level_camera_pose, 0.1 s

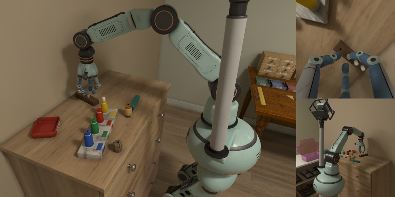R -258 489 844, -1 100 0, -93 0 37, 25, tips 0 -21 146, 18 10 146, -18 10 147. Base. Camera 563, 3 52 85, 100 -6 0
R436622461499600500407500537025t500500500i500500500m500500500 B500500500

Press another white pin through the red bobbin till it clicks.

R433625464500600500407500537025t500499500
